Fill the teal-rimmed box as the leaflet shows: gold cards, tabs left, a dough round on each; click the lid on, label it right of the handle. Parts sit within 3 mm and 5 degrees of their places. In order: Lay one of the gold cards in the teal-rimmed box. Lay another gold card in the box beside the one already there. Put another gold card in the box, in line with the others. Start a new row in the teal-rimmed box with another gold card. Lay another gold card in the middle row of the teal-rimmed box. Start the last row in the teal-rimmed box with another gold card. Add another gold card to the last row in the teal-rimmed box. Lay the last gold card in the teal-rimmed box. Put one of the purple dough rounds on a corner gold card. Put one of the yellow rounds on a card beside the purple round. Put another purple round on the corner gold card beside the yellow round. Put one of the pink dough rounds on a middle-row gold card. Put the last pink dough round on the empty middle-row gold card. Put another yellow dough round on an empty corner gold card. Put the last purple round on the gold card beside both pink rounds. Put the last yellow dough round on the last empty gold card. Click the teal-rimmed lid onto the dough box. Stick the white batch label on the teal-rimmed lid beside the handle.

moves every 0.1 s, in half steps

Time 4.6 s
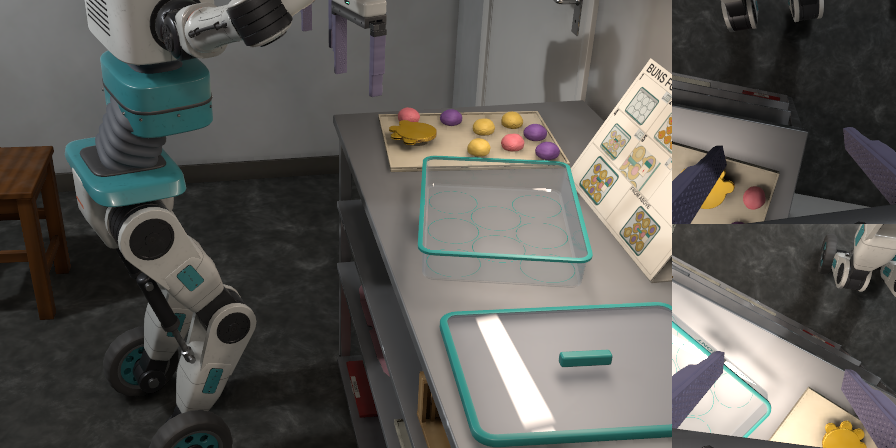C529 R505659671500600500453500588128e464606609 L485669769500600500453500588128e431610820

hold
B500500498
B500500494
B500500488
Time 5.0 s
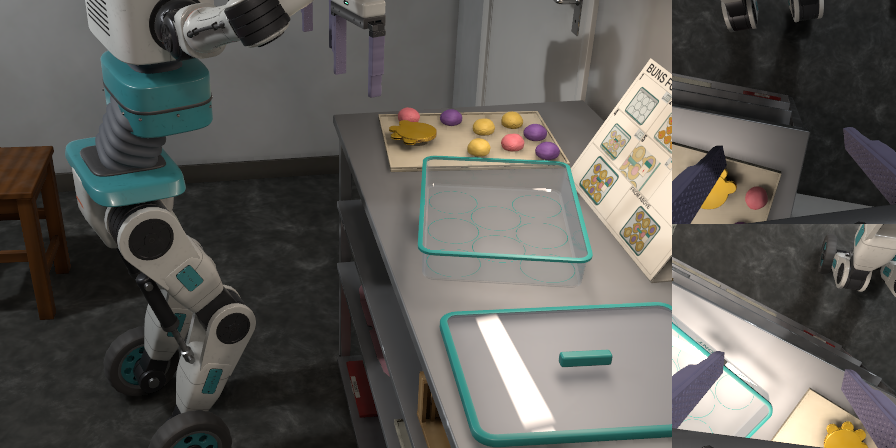C529 R504659669500600500454500589128e463606609 L486669768500600500454500589128e431610820

B500500482
B500500476
B500500470
R499500497 L501500498 B500500464
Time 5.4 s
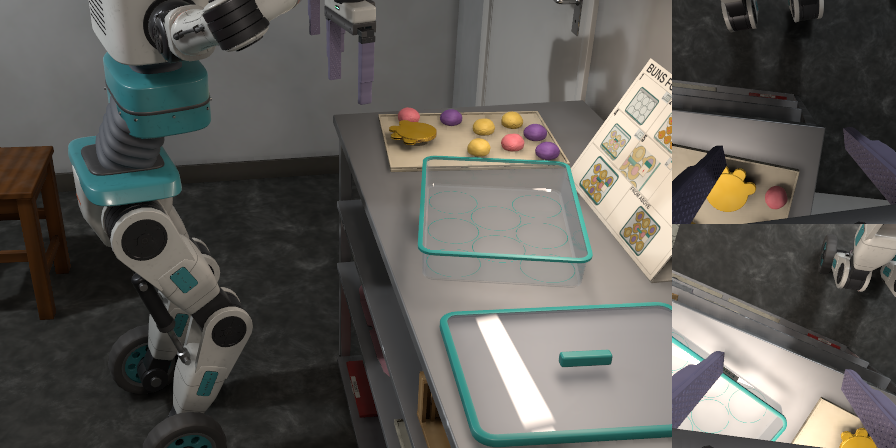C529 R500659660500600500462500592128e455606604 L489669760500600500461500592128e439610817

B500500459
B500500454
B500500449
B500500444
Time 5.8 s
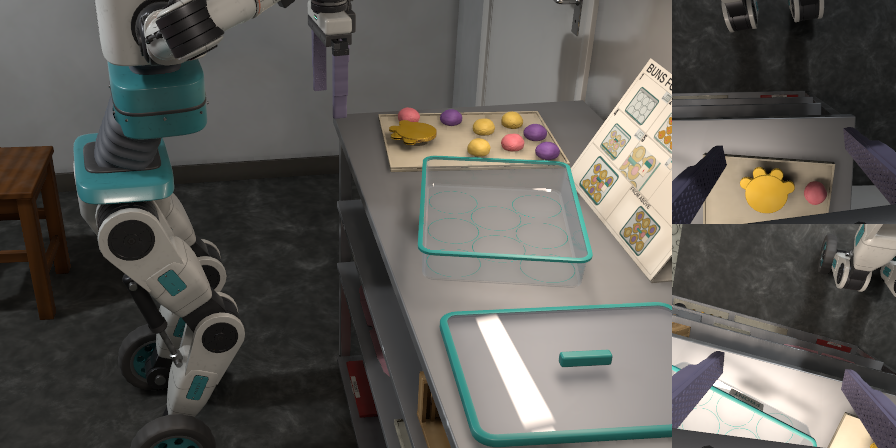C529 R490659644500600500476500597128e438607595 L494669744500600500475500597128e452610808

B500500439
B500500435
B500500432
B500500429
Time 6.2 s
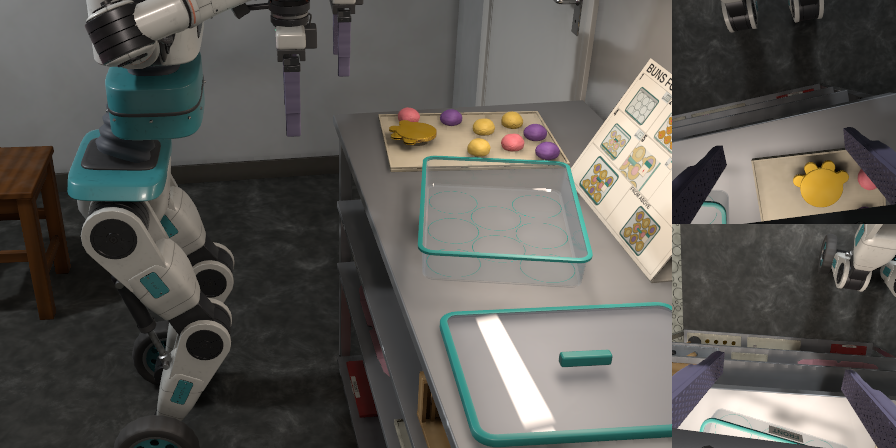C529 R472659625500600500496500600128e413607588 L497669722500600500496500600128e468610794

R498500499 L501500498 B500500425
B500500422
B500500421
B500500419
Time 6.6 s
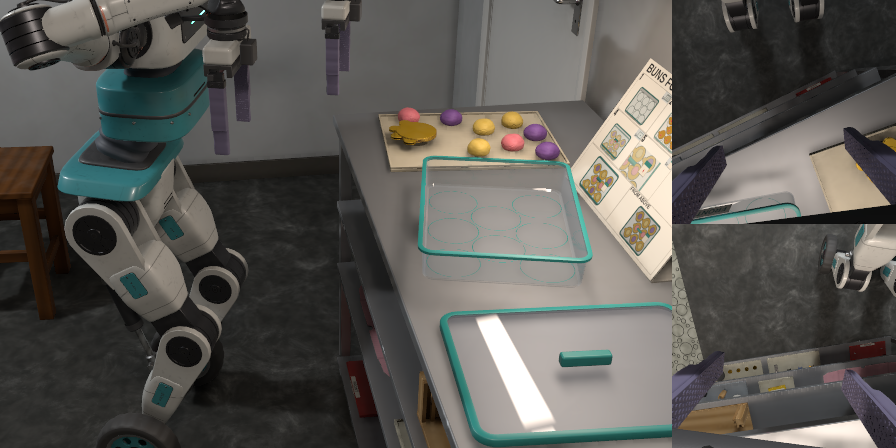C529 R447659607500600500520500598128e381607585 L495669695500600500520500598128e483611772

B500500417
B500500416
B500500416
B500500416
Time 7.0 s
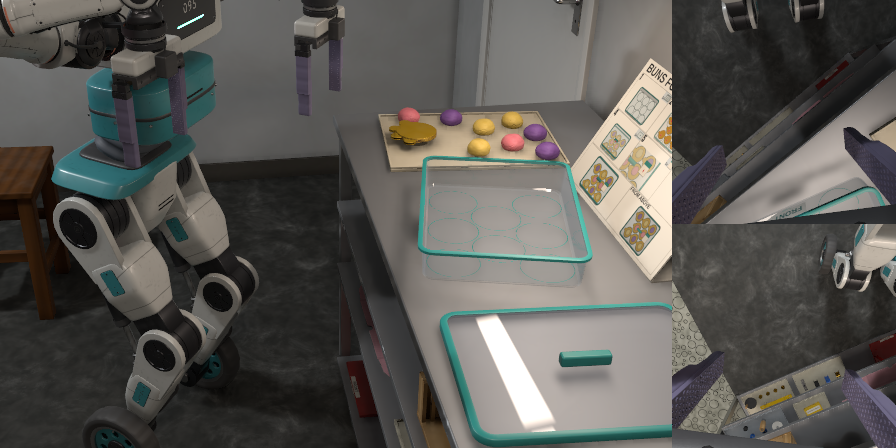C529 R416659595500600500544500590128e347607591 L485669669500600500544500590128e494611746

B500500417
B500500418
B500500419
B500500420
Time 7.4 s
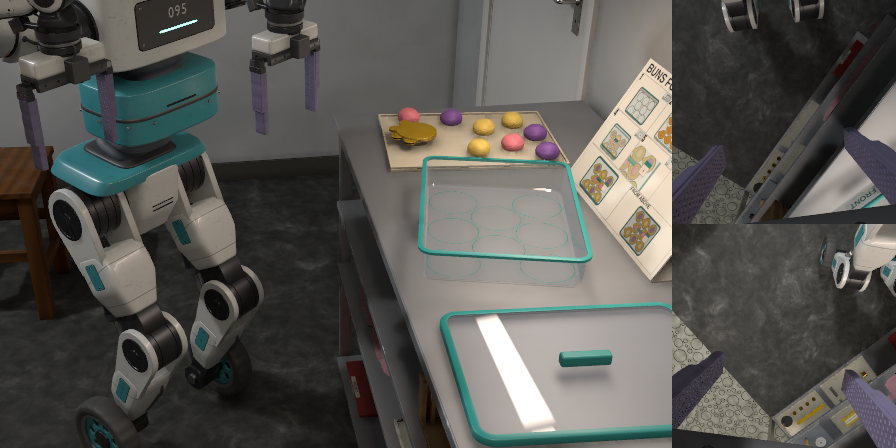C529 R384659592500600500565500576128e316607605 L469669646500600500565500576128e497611718

B500500422
B500500425
B500500428
B500500431
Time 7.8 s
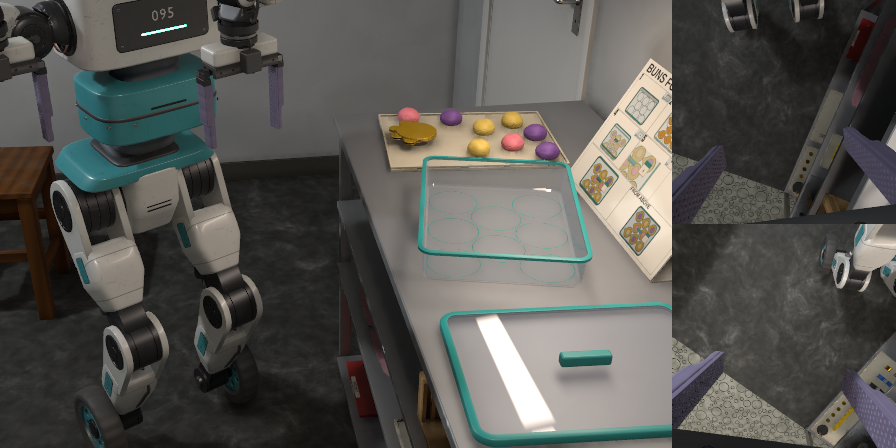C529 R356659596500600500581500559128e292607625 L451669629500600500581500559128e494611693

B500500435
B500500439
B500500443
B500500448
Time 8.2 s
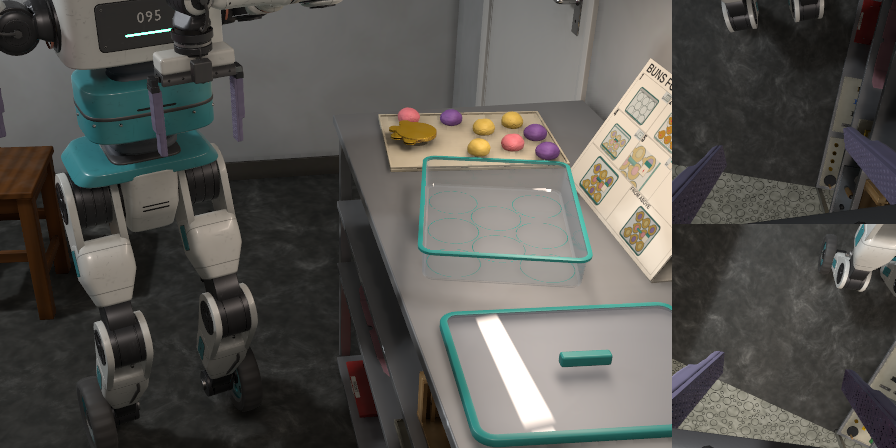C529 R333659604500600500590500543128e275607645 L433669619500600500590500543128e487610673

L502500501 B500500453
R501500498 B500500458
B500500463
B500500469
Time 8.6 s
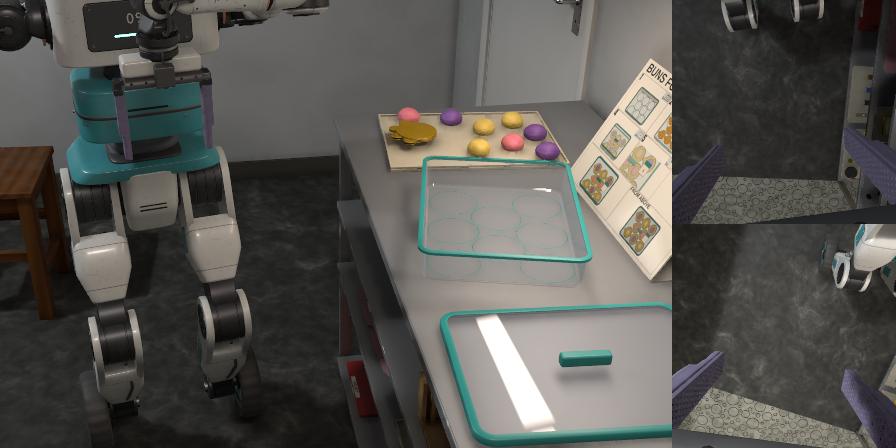C529 R320659611500600500595500531128e267607660 L420669614500600500595500532128e480611660

R502500501 B500500475
B500500481
L502500501 B500500487
R501500498 B500500493
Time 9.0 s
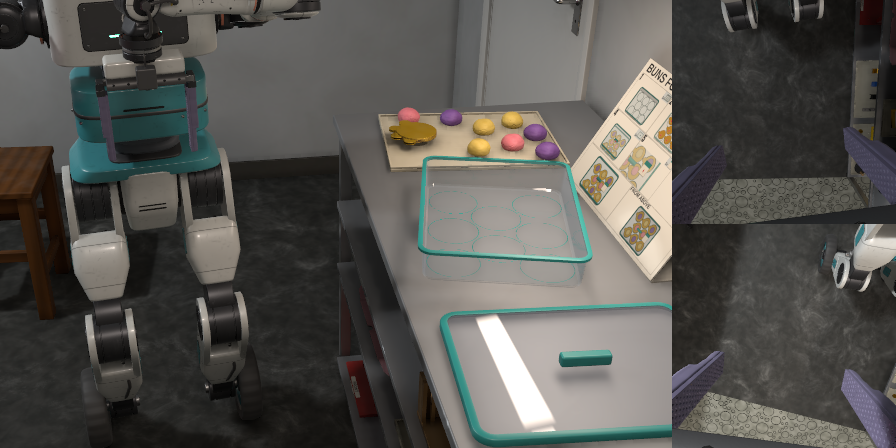C529 R314659615500600500596500526128e263607668 L415669612500600500596500527128e476611655

B502500500
B508500509
B518500521
R503502497 L503502497 B528501533
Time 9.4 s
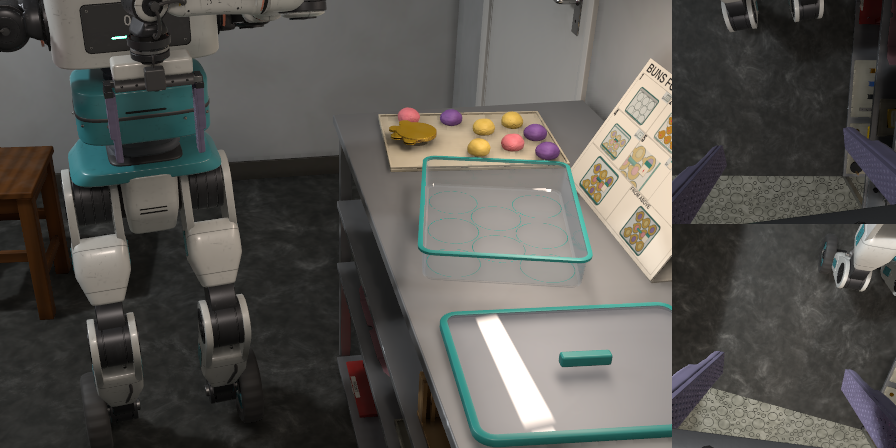C529 R320659607500600500595500530128e266607661 L421668609500600500595500531128e479611654

B538502544
R503500497 B546502553
L503500499 B552503561
B557503567
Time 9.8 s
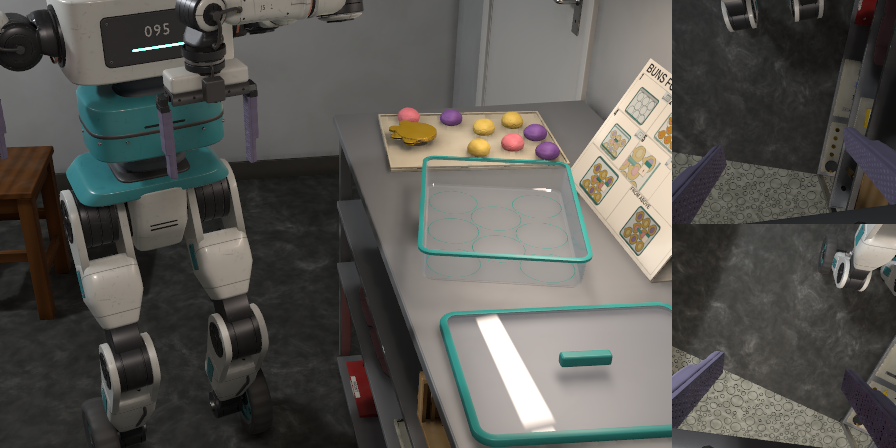C529 R348659577500600500589500546128e283606624 L447669596500600500589500546128e495611651

L502500501 B562504572
R503500499 B564504575
B565505576
B564505575
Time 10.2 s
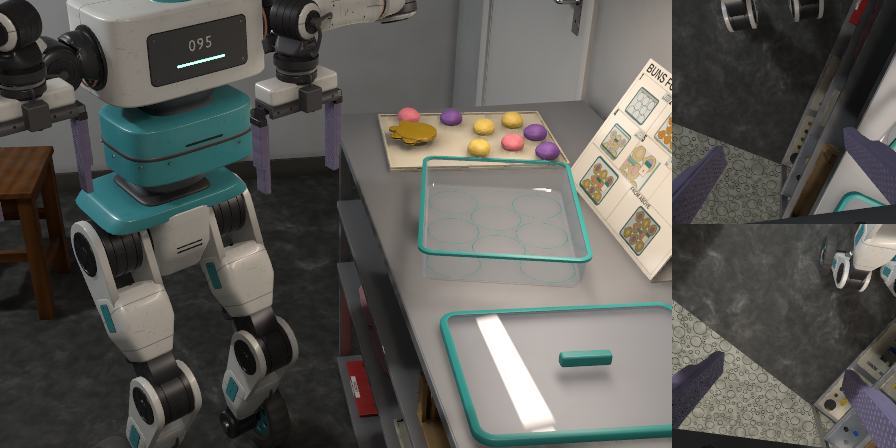C529 R392659545500600500576500565128e318606577 L484669587500600500576500565128e518611651

R501498503 L501500503 B562504573
B558504569
B553503562
B546503554
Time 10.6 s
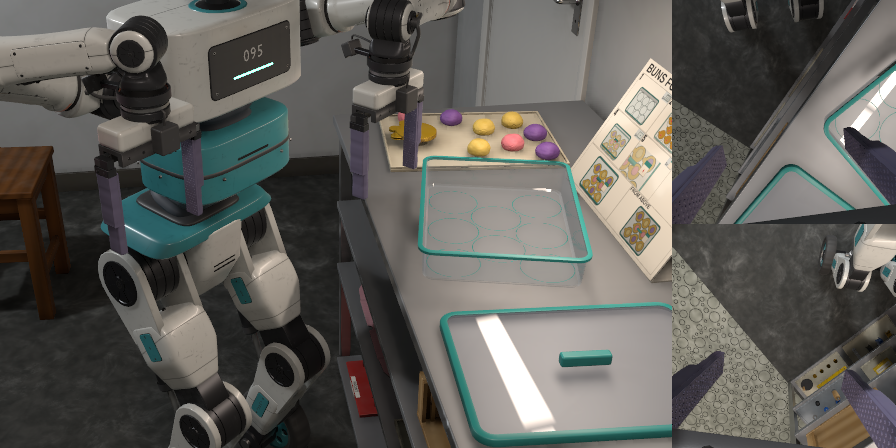C529 R437659527500600500561500579128e359605542 L518669586500600500561500579128e540611656

B538502545
B529501535
R496498500 L496498499 B520500523
B510500512
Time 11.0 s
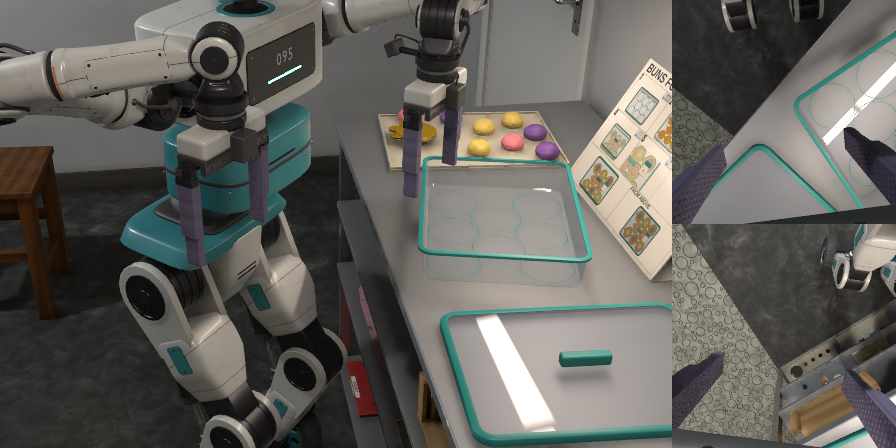C529 R458659521500600500553500585128e384606527 L534669588500600500553500585128e550611661

R496500500
hold
hold
hold
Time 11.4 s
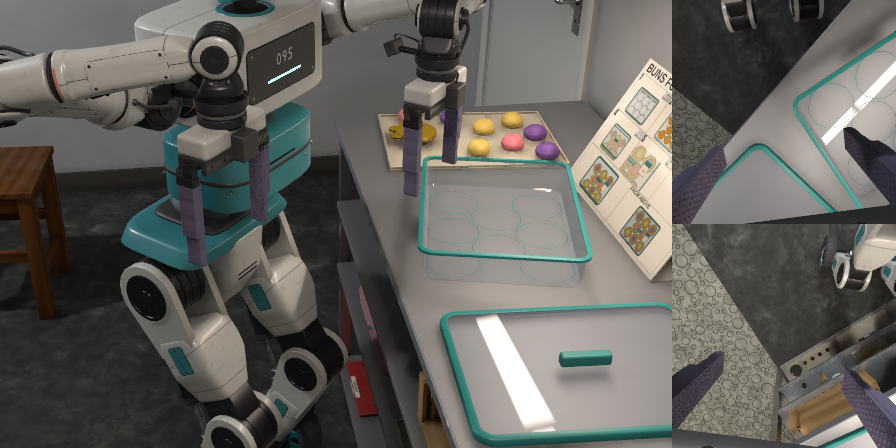C529 R458659521500600500553500585128e384606526 L533669588500600500553500585128e550611661

hold
hold
L501502503500500500475
L510510519500504500500
L521520539500506500500
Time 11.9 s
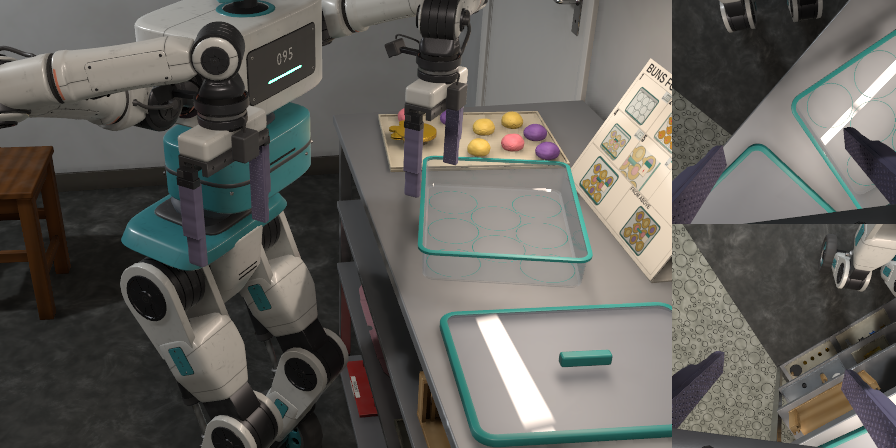C529 R458659521500600500553500585128e385606526 L534670590500600500554500584122e551611662

L534534565500512500500
L546544585500518500500
L552550596500524500500e530530602
L550550602502526501500e522530608
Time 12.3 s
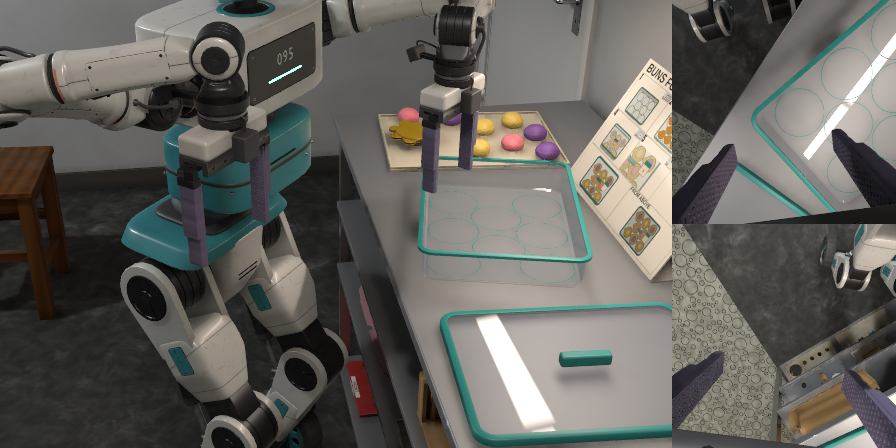C529 R458659521500600500553500585128e385606526 L544679607500600499564500577103e558617681

L544546606502528501500e512532610
L541544609502530501500e502532613
L532538614502532501500e492530613
L522534617502534501500e480524615
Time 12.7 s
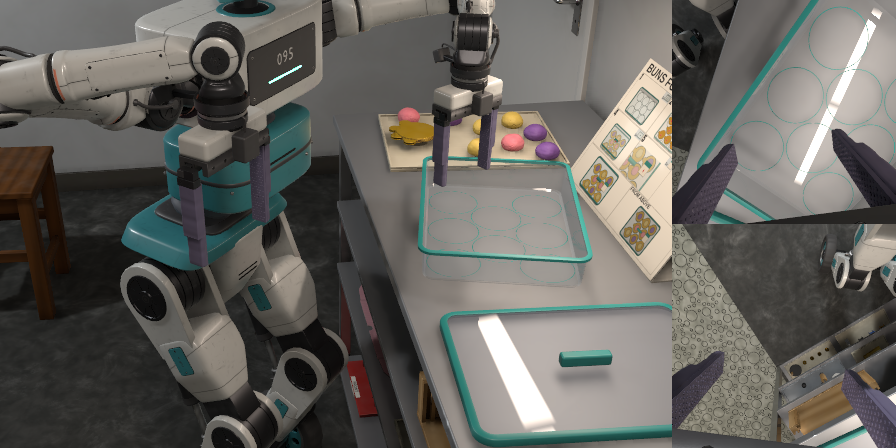C529 R458659521500600500553500585128e385606526 L553688631500600499580501560103e559624706

L513526619501536498500
L505520623501538498500
L495514625502538501500
L489510625502536501500
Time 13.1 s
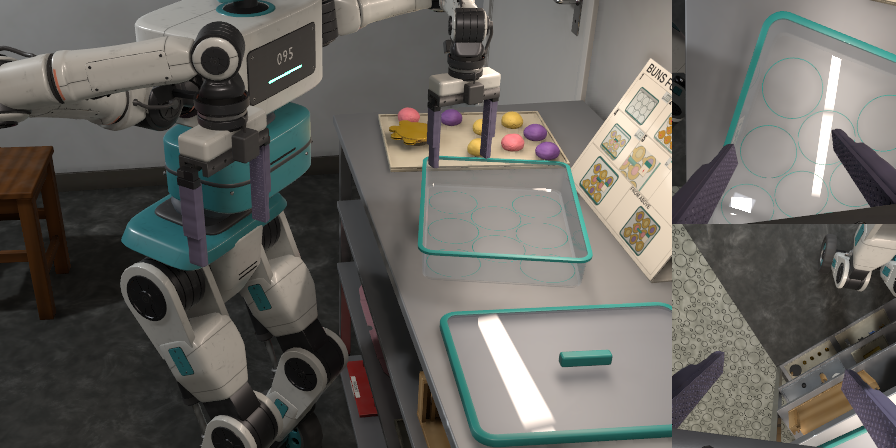C529 R458659521500600500553500585128e385606526 L554693658500600499594500535103e549629734

L483506623502536501500
L481504624502538501500
L483504624502538501500
L483504624503536499500
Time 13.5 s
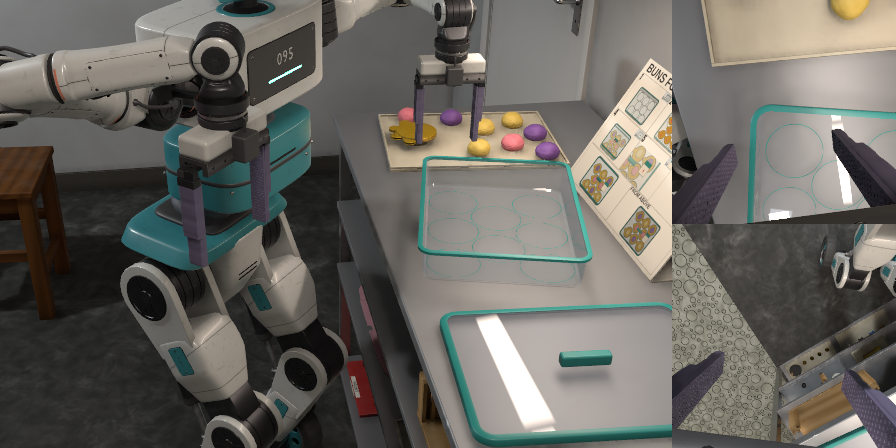C529 R458659521500600500553500585128e385606526 L550694685500600499600500507103e526634757

L483504624503534499500e372526561
L483504624502532501500e369528549
L482506622502530501500e373524533
L481508624504528501500e380520521
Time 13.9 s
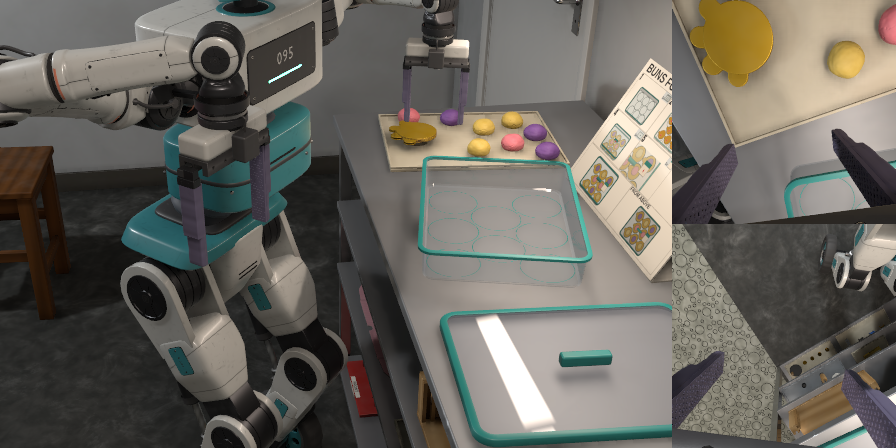C529 R458659521500600500553500585128e385606526 L547695709500600499599500485103e497639768

L483514623504526501500e393516509
L486520615502522501500e405510501
L488530596503518499500e431508494
L491536572503514499500
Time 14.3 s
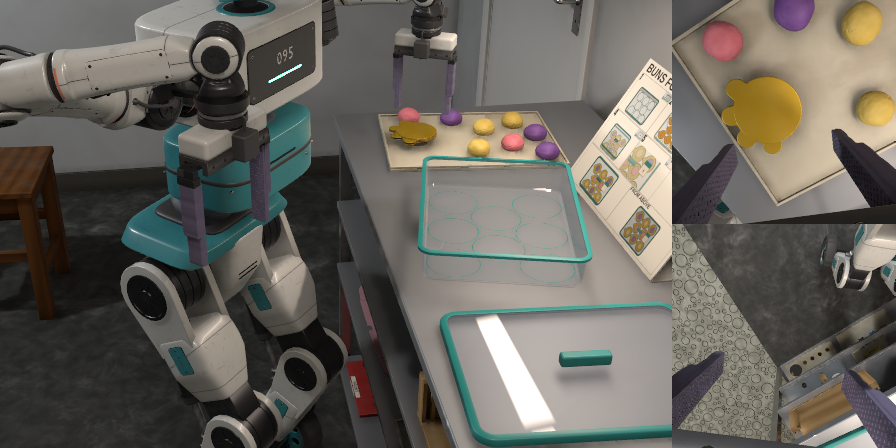C529 R458659521500600500553500585128e385606526 L543700737499600499594500465103e476642769

L496536543
L498532521502502501500
L500518506
L501506503
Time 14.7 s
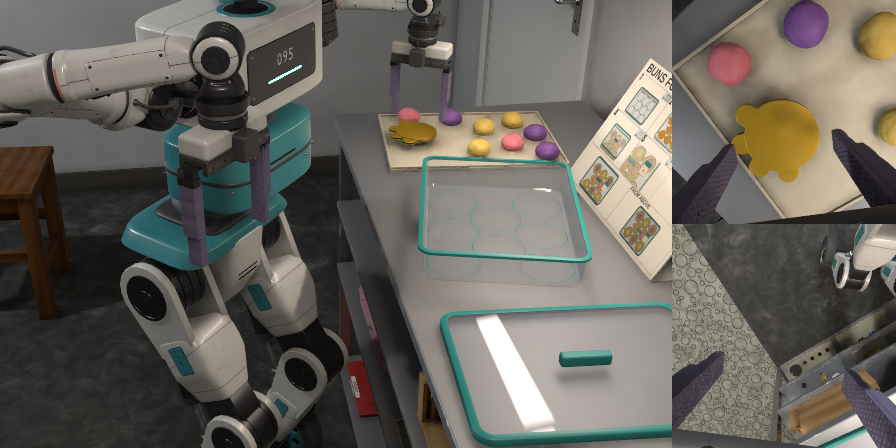C529 R458659521500600500553500585128e385606526 L542706743499600500592501462103e472642768

hold
L500500500
L500502500
L498512499
L496526499
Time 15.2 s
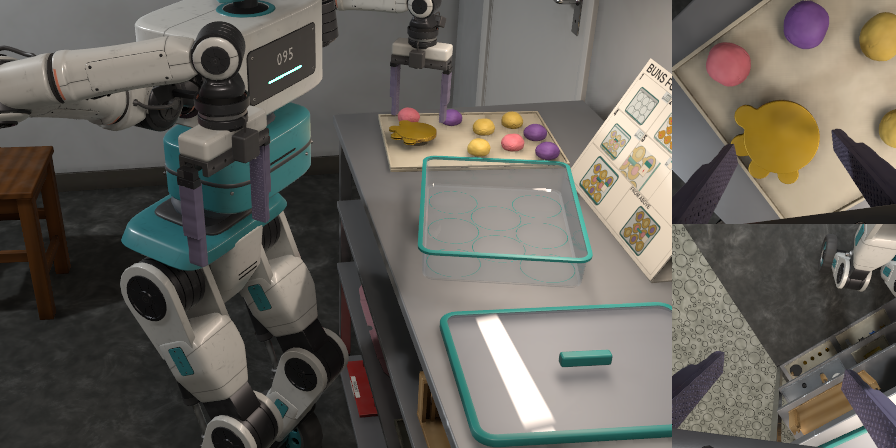C529 R458659521500600500553500585128e385606526 L542708743499600500593501462103e472642768

L496532500e494510498
L497530501500498500500
L500522500
L498516499
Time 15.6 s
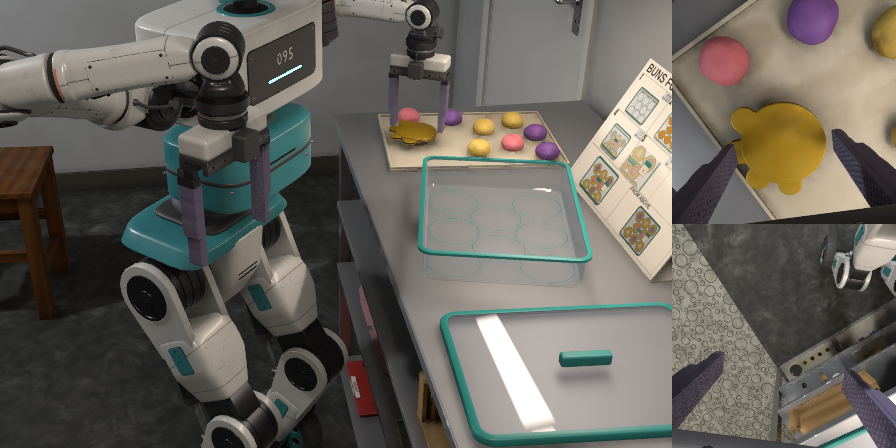C529 R458659521500600500553500585128e385606526 L541714743499600500593501463103e471643768

L500510500
L500506500
hold
hold
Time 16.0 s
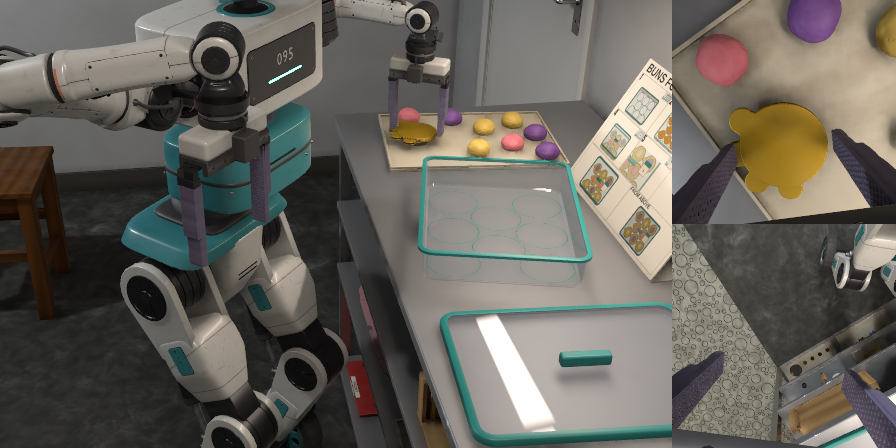C529 R458659521500600500553500585128e385606526 L541716743499600500593501463103e471643768

hold
L500500500500500500488
hold
hold
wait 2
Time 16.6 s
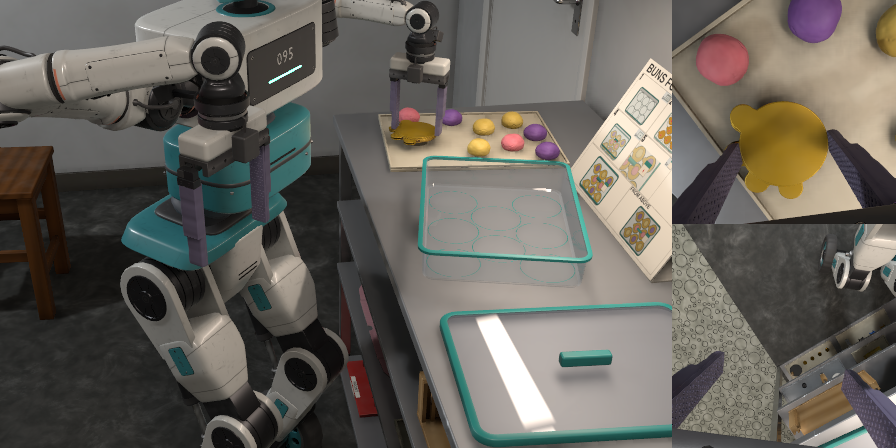C529 R458659521500600500553500585128e385606526 L541716743499600500593501463093e471643768

hold
L500500500500500500497
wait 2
L500478500
L503452497500502500500
L516432476498506499500e525498503
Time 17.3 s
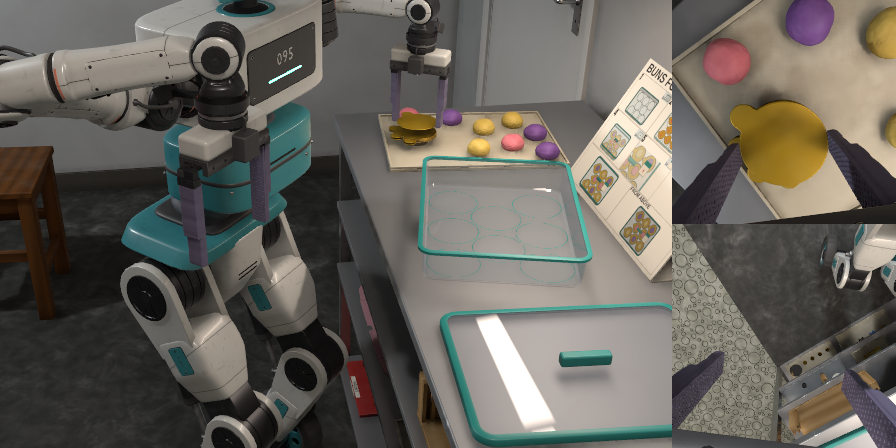C529 R458659521500600500553500585128e385606526 L542709742499600500592501462093e471642768

L534424453500512500500e557498508
L552440428500516500500e594488507
L564464409500518500500e618484500
L570484401500520500500e627484490
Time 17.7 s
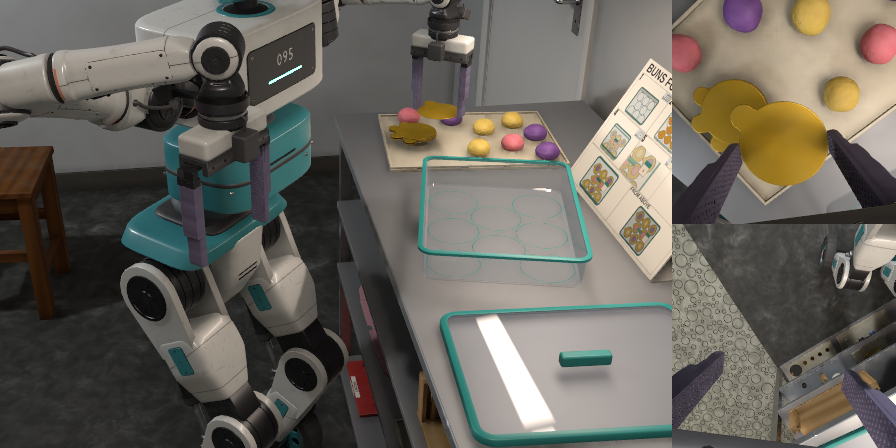C529 R458659521500600500553500585128e385606526 L554697725500600500587500451093e490640769

L572496400500522500500e630480476
L570500399500524500500
L570498399498524499500
L570500399498524499500
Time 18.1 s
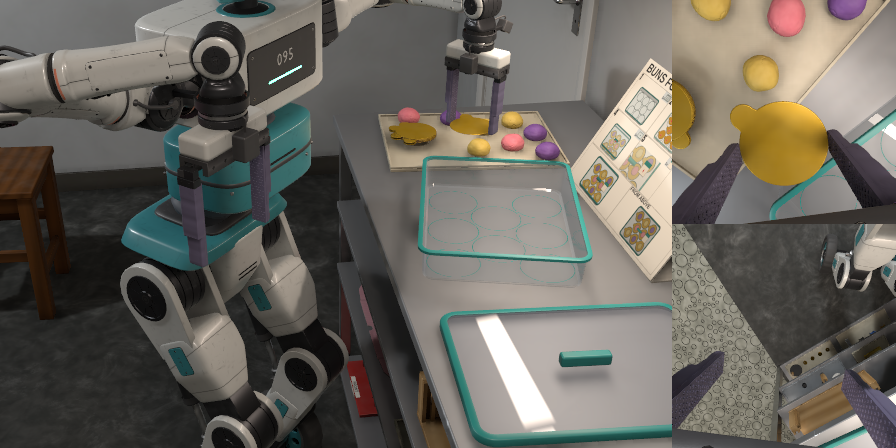C529 R458659521500600500553500585128e385606526 L569697703499600501577501436093e518636761

L572500400498524499500
L572500400498522499500
L572502400499522497500e586482418
L572504401499520497500e577480414
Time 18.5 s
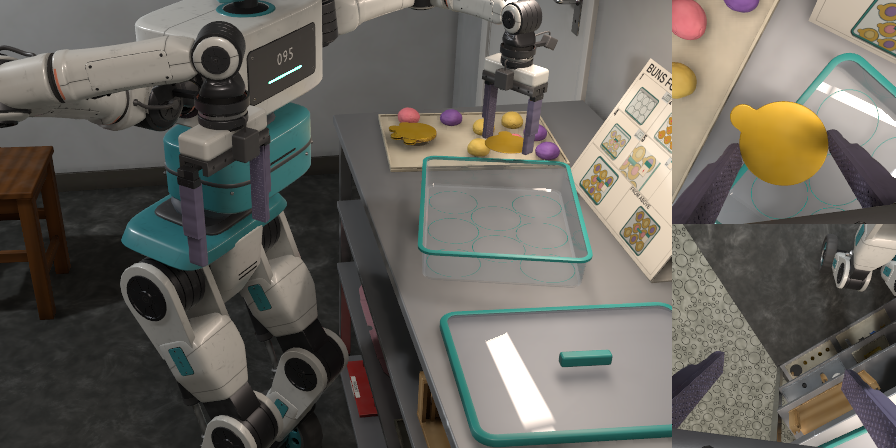C529 R458659521500600500553500585128e385606526 L585697681499600501565501424093e540632744

L567508406499516497500
L557516422499512497500
L546522439499510497500
L532526463
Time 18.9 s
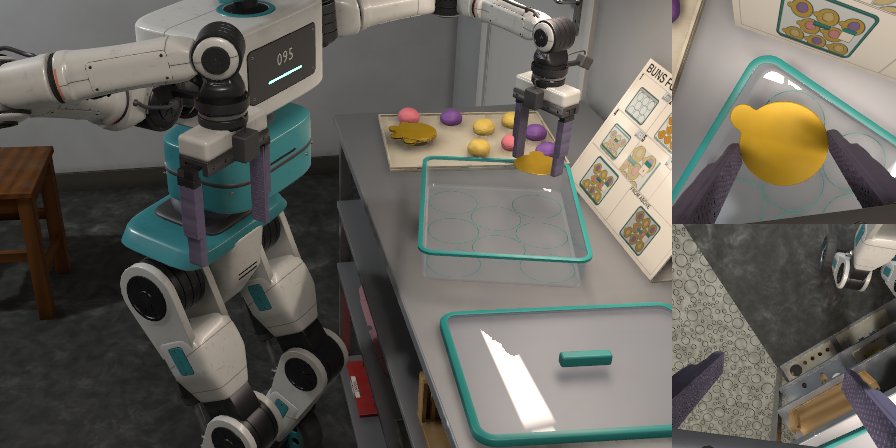C529 R458659521500600500553500585128e385606526 L596701664499600501558501418093e553630727

L518526481499502497500
L509516495
hold
L500500500
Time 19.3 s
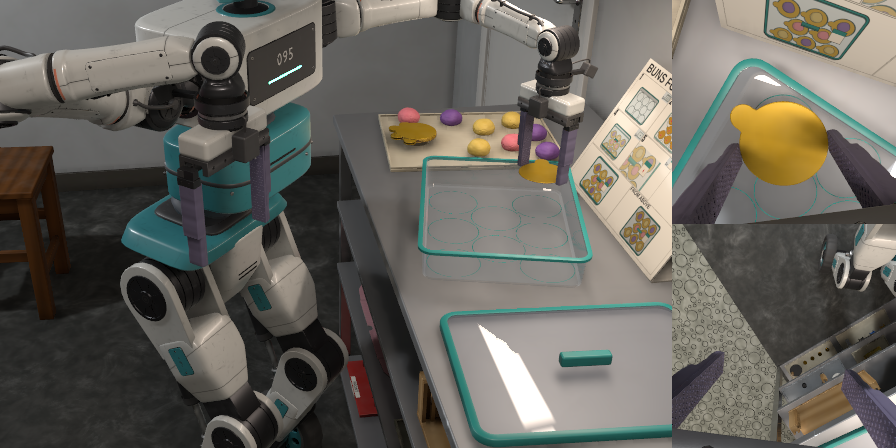C529 R458659521500600500553500585128e385606526 L597704663500600500557501418093e554632724

hold
L500504500
L500522500500498500500
L497542501500496500500
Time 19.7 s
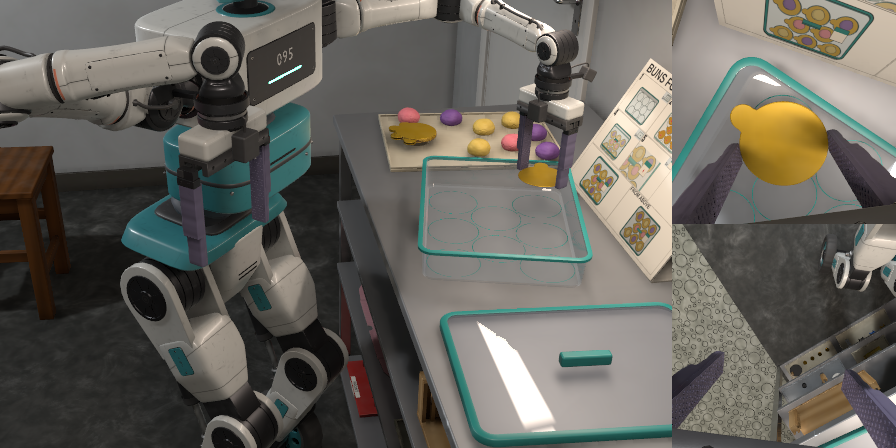C529 R458659521500600500553500585128e385606526 L597707663500600500558501419093e554632724

L497556501500496500500
L498558499500496500500
L499548497498496499500
L498536499498496499500
